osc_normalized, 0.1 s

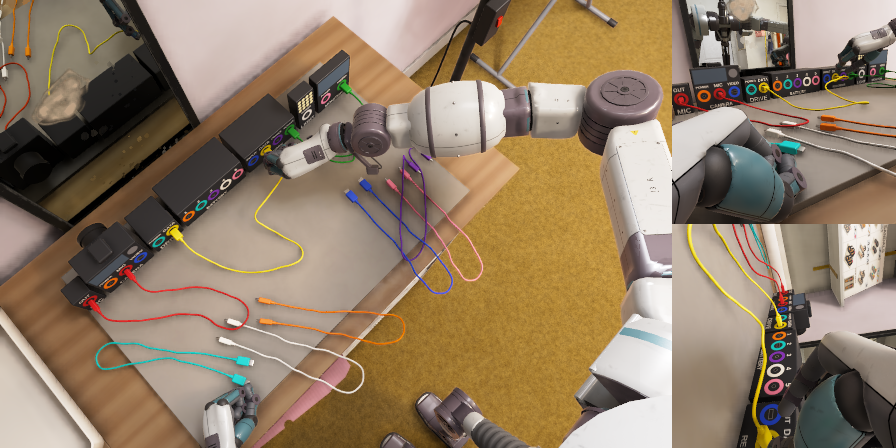R 825 -170 86, 74 10 -67, 6 97 22, 12, tips 20 35 153, 24 80 155, 9 55 82. L 484 238 -6, 14 -55 -82, -94 18 -29, 0, tips 46 -80 125, 29 -56 79, 7 -50 80. Base. Camera 374 84 1095, 22 -22 -95, -70 -71 0

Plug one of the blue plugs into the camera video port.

[-0.070, -0.008, 0.046, -0.027, -0.007, -0.001, 0.74, -0.002, 0.008, 0.001, -0.003, -0.006, 0.003, 0.000, 0.000, 0.015, 0.000, 0.000, 0.000, 0.000, 0.000, 0.000, 1.00, 0.000, 0.000, 0.000, 0.000, 0.000, 0.000, 0.000, 0.000, 0.000, 0.000, 0.000, 0.000]
